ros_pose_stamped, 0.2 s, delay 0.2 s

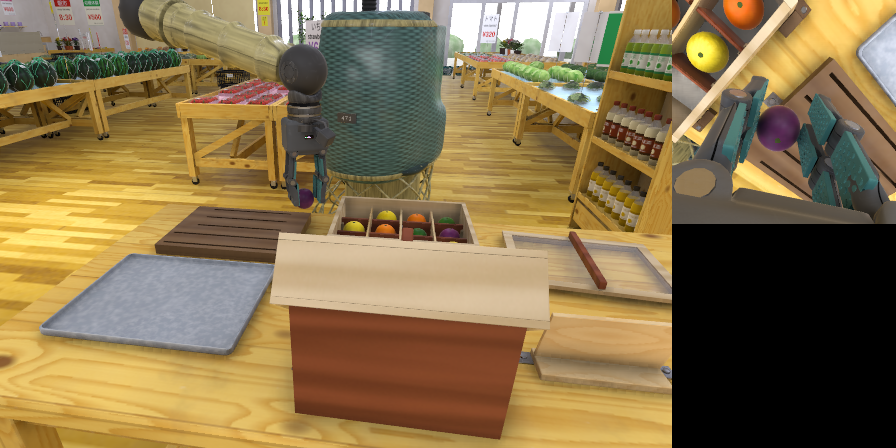R 645 113 128, 1 0 -100, 71 -71 1, 40. Base. Camera 1325 509 423, -82 -40 -42, -44 90 0
pose: {position: {x: 0.6447, y: 0.1131, z: 0.1281}, orientation: {x: 0.923, y: 0.384, z: 0.005, w: 0.003}}
gripper: {position: 0.0397}
base: {forward: 0.0000, left: 0.0000, turn_left: 0.000}

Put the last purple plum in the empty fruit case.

pose: {position: {x: 0.5550, y: 0.1786, z: 0.1220}, orientation: {x: 0.872, y: 0.490, z: 0.001, w: 0.000}}
gripper: {position: 0.0378}
